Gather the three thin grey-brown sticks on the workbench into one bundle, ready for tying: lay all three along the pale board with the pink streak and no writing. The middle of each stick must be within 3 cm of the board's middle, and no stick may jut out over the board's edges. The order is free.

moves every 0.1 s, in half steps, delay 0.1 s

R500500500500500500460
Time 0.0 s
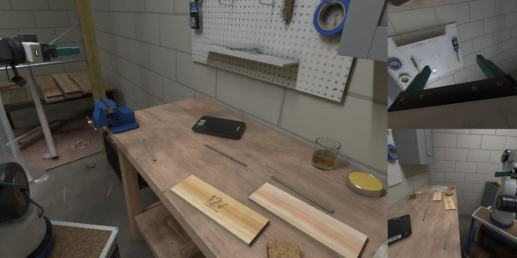C526 R403527447554507584416500554110

R508510510500504500460
R521526524499510503460
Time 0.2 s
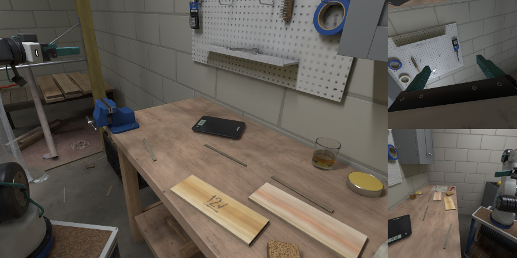C526 R403527447554507584416500554110

R536544536501524508500
R548556540501542515460
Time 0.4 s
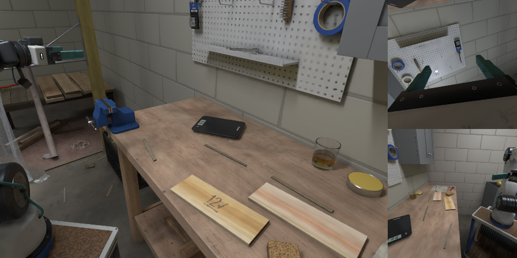C526 R406530450558508581419498558092

R551564544502550523461
R552566541505552532500
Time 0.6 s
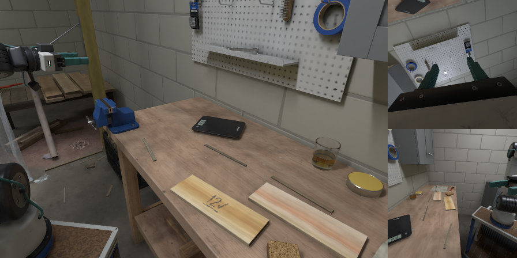C526 R412537455571512570430493572053

R553568537509548539500
R552570533511544545500
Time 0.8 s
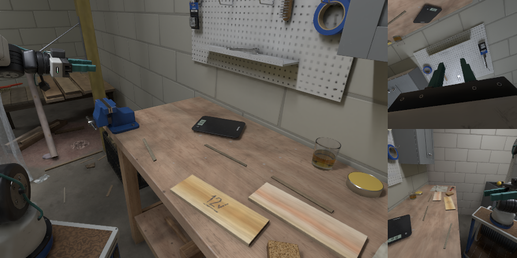C526 R418545460580521556447483583038

R550568529511538549500
R547568526510534554500
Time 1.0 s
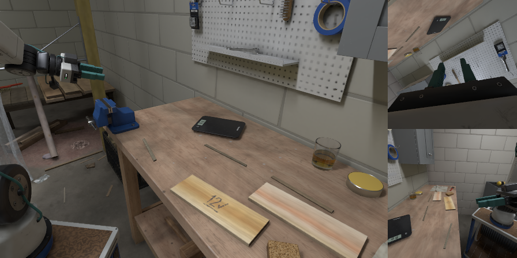C526 R424552463584533544465471589038

R545566520511530556500
R542566517511526556500
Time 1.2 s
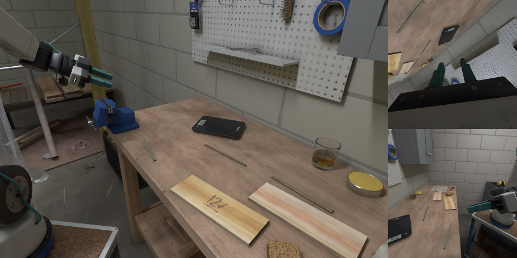C526 R429560466580548535483462591038

R542564511511524556500
R544564504510522558500
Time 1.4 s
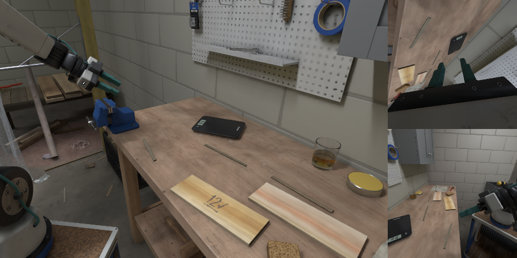C526 R434567468571563530501456590038

R542560494510522558500
R540558488510524558500
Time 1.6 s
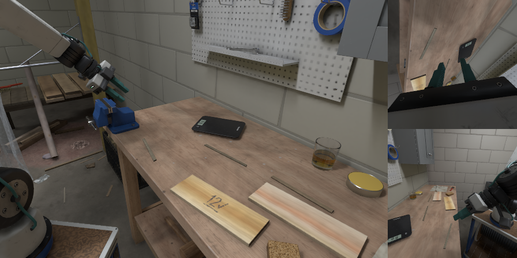C526 R439574468558577527519455587038

R538554482510526558500
R537554479507526557500
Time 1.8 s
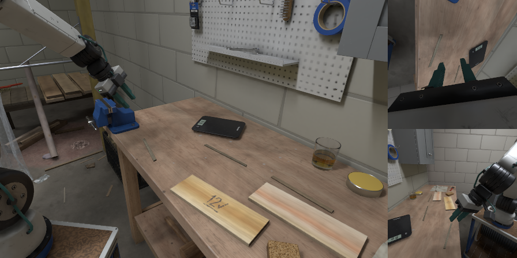C526 R443581466543587526536458583038

R534554477507528555500
R531556481508530554500
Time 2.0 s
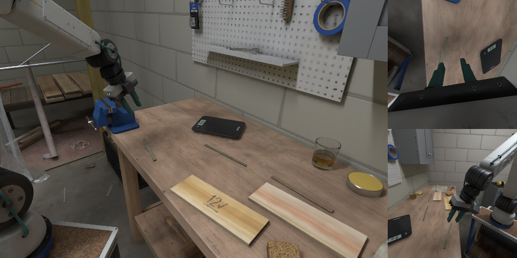C526 R447586464526593525553465577038

R528558482508534552500
R526562484507538550500
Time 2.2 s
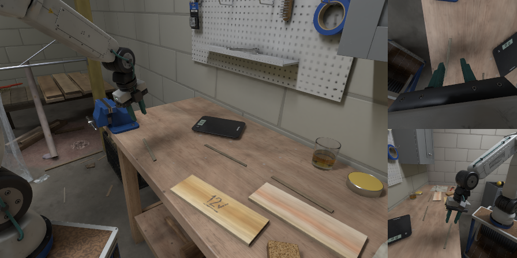C526 R451593462510596526568475569038

R523568488508540546500
R519570489507538538500
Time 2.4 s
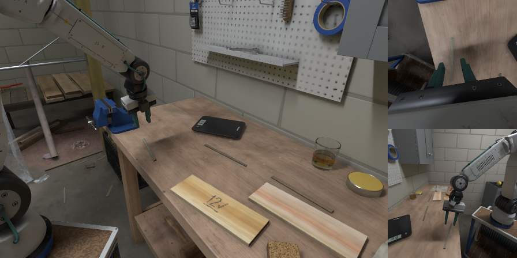C526 R454600460496596528581487557038

R514568493505528526500
R511562494502516512500
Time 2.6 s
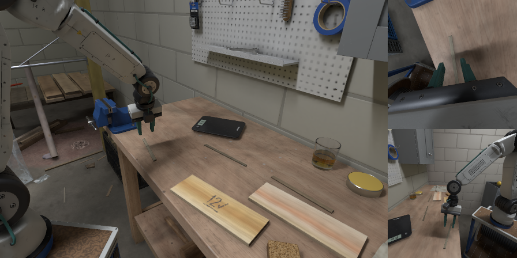C526 R456608459487594531589497545038

R507552495
R502538499
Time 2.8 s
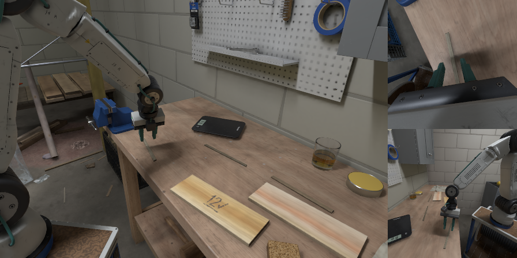C526 R457614458485594532591500541038

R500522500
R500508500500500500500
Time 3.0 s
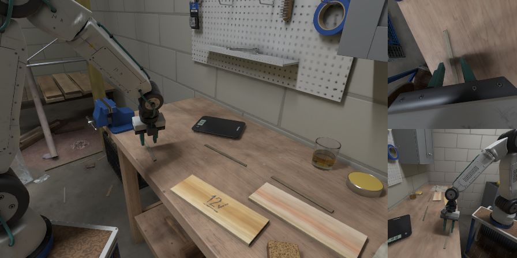C526 R457618458486594532591500541038

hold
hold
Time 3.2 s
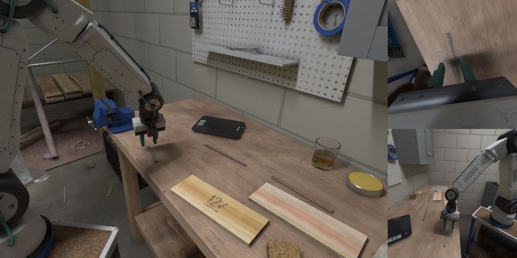C526 R457619458486594532591500541038

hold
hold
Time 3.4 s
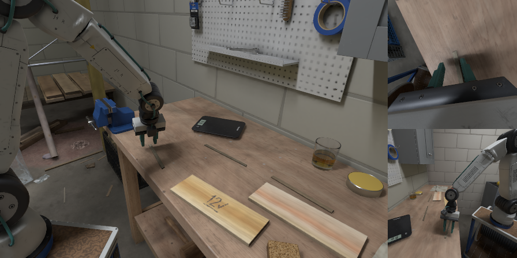C526 R457619458486594532591500541038

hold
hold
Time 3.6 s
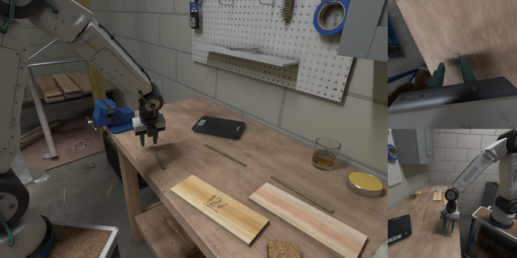C526 R457619458486594532591500541038

hold
R514498478
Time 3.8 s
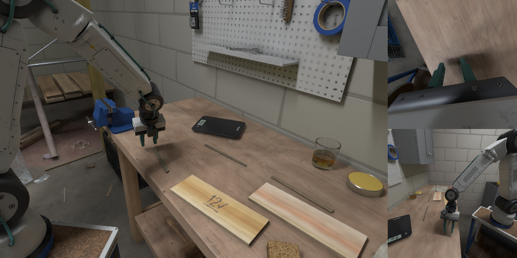C526 R457619458486594532591500541038

R528500458
R536502451
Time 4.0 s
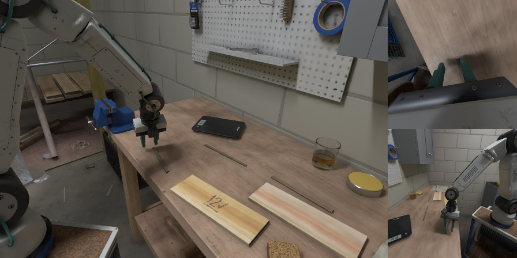C526 R459619455486594532591500541038

R533504455
R524510466498498501500
